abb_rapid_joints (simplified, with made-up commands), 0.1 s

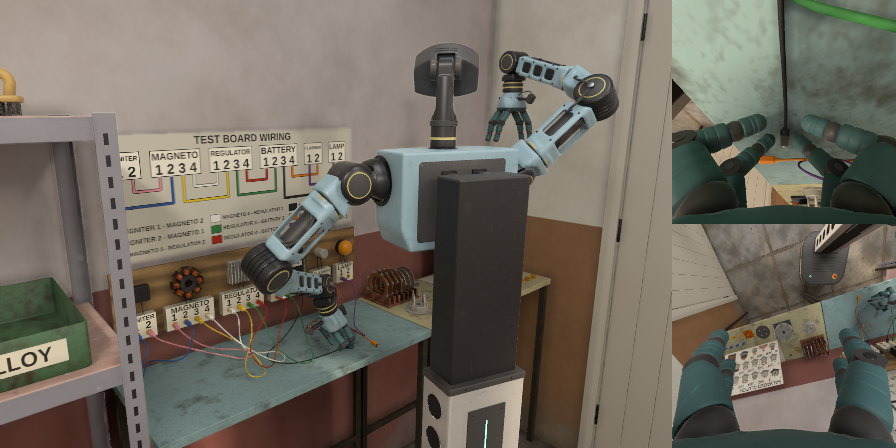R joints 32 140 -4 106 143 -108 -82, 266 -393 624, 0 0 -100, 0 100 0, 112, tips 19 -66 131, 19 66 131, -19 66 131, -19 -66 131. L joints 0 52 -50 109 -133 52 51, 293 165 13, 6 -35 -94, 99 16 0, 29, tips 19 23 109, 19 -23 109, -19 -18 131, -19 18 131. Torso joints 852. Base. Camera -946 686 692, 90 -37 -22, -38 -93 -1
T_ROB_R: MoveAbsJ [32.4,139.9,-3.9,105.9,142.8,-107.6,-82.3], v10, fine, tool0;
T_ROB_R: g_MoveTo 111.7;
T_ROB_R: Set_thumb [18.6,-65.8,131.2];
T_ROB_R: Set_index [18.6,65.7,131.2];
T_ROB_R: Set_middle [-18.6,65.7,131.2];
T_ROB_R: Set_ring [-18.6,-65.7,131.2];
T_ROB_L: MoveAbsJ [-0.1,51.6,-49.7,108.8,-133.5,51.6,51.3], v10, fine, tool0;
T_ROB_L: g_MoveTo 29.3;
T_ROB_L: Set_thumb [18.6,22.7,109.1];
T_ROB_L: Set_index [18.6,-22.8,109.1];
T_ROB_L: Set_middle [-18.6,-17.8,131.1];
T_ROB_L: Set_ring [-18.6,18.1,130.9];
Set_torso [852.5];
Set_base [0.0,0.0,0.0];

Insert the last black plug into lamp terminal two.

T_ROB_L: MoveAbsJ [0.1,51.3,-49.8,108.1,-133.2,51.4,50.8], v30, fine, tool0;
T_ROB_L: g_MoveTo 29.9;
T_ROB_L: Set_thumb [18.6,23.2,109.1];
T_ROB_L: Set_index [18.6,-23.7,108.9];
T_ROB_L: Set_middle [-18.6,-18.3,131.8];
T_ROB_L: Set_ring [-18.6,18.2,130.9];
